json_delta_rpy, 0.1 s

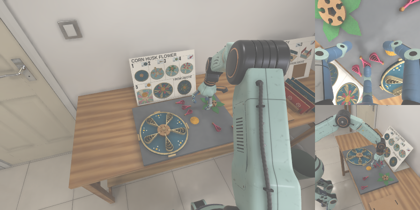R 525 -232 103, -1 0 -100, -50 87 1, 67, tips 0 -42 147, 36 21 147, -36 21 147. Base. Camera 47 188 755, 62 -19 -76, -29 -96 0

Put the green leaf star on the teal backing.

{"arm": {"position": {"x": 7.0, "y": -24.4, "z": -7.0}, "rotation": {"roll": 0.0, "pitch": 0.2, "yaw": -3.1}}}
